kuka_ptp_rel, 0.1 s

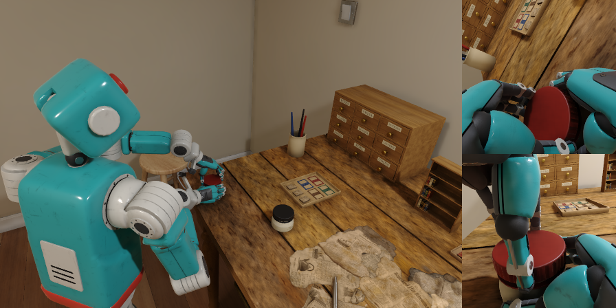R joints 13 12 -32 111 -49 -69 128, 409 -112 781, 85 22 -48, 32 -94 13, 51, tips 11 2 82, 12 63 82, 2 63 83, -8 62 81, -18 59 72. L joints 88 3 -91 70 69 -51 20, 408 -110 808, 0 1 -100, -60 80 1, 49, tips 13 -5 83, 12 -65 83, 0 -63 83, -9 -58 80, -19 -60 71. Torso joints 253. Camera -308 -426 1403, 80 28 -54, 32 -95 -1

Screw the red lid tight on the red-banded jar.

R: GRIP(36.1)
L: PTP_REL {A1 -1.00, A2 -0.33, A3 1.73, A4 -2.72, A5 4.78, A6 -0.20, A7 -10.70}
L: GRIP(33.4)
